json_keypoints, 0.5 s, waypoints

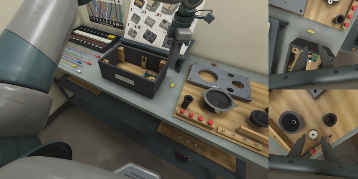R 549 -497 884, 0 0 -100, 58 -82 0, 52. L 621 20 980, 0 0 -100, -95 -31 0, 35. Base. Camera 128 24 1329, 60 22 -77, 34 -94 0
{"right": {"points": [548.6, -497.4, 1003.5, 527.9, -468.0, 883.5, 569.3, -526.6, 883.5]}, "left": {"points": [621.1, 20.1, 1099.9, 594.7, 11.9, 979.9, 647.4, 28.9, 979.9]}, "base": [0.0, 0.0, 0.000]}

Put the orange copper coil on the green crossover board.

{"right": {"points": [548.1, -498.0, 970.1, 527.4, -468.7, 850.1, 568.9, -527.2, 850.2]}, "left": {"points": [621.0, 19.7, 1099.9, 594.6, 11.6, 979.9, 647.3, 28.6, 979.9]}, "base": [-0.1, -0.1, -0.001]}
